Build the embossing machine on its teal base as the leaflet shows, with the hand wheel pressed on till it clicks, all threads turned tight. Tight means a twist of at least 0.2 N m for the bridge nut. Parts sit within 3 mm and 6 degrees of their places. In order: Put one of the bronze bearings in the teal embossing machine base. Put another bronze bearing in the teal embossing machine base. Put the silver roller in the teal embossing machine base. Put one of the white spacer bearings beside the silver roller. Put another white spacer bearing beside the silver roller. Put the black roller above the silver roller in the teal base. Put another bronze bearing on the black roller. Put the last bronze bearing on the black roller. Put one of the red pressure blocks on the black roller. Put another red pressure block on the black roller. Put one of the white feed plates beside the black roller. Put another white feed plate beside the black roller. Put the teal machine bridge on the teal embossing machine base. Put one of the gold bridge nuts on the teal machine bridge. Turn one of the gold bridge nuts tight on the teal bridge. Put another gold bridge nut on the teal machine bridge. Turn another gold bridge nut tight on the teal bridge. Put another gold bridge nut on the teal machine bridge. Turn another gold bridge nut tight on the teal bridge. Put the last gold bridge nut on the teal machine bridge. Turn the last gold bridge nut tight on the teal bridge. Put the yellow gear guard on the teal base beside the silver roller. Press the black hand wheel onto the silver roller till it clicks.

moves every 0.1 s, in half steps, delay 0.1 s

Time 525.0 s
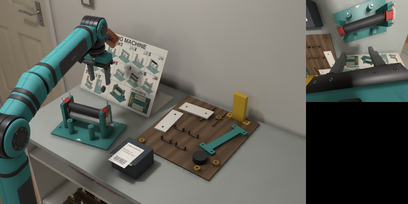C536 R446724601500600500412500548064

R646472498
R646478498500506498500
R646484498
R646492498500506500500
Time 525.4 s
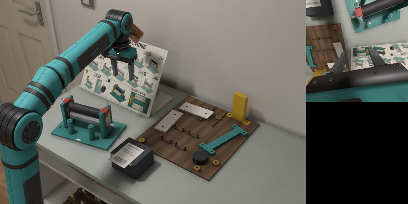C536 R466720601500600500413500550064

R646502498
R644518499500506498500
R640536498
R623560499500506498500
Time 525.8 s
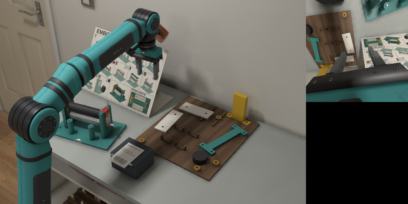C536 R493722601500600500415500553064

R601586498
R570610499500504498500
R539630498
R515638499500502498500
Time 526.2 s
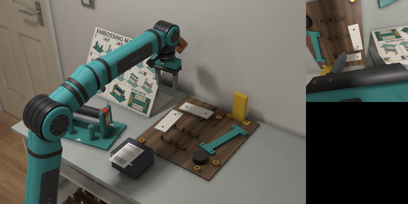C536 R507738601500600500416500555064

R502642498
R498638498
R498630498
R498606498
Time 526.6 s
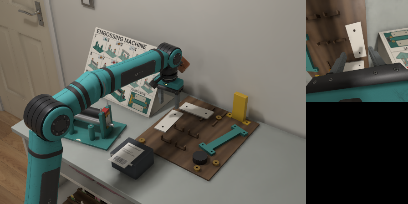C536 R508762601500600500417500555064

R498578500500500500500
R496546499
R496522499
hold
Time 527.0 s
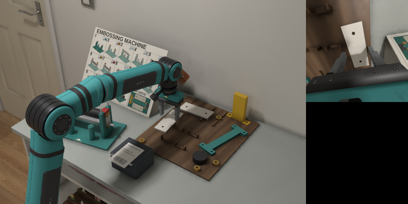C536 R508772601500600500417500555064

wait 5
R496498499
hold
hold
R498504500
R498510500
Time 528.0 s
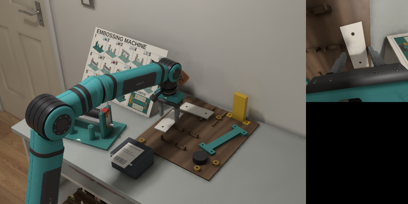C536 R508773601500600500417500555064

R498518500
R498520500
R498518500
R498512500
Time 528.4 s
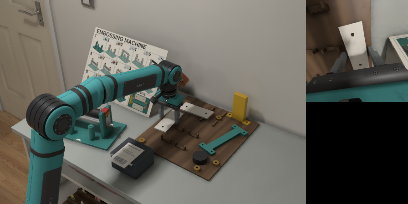C536 R508776602500600500417500555064

hold
hold
hold
R498498498500500500460
R498498498500500500460
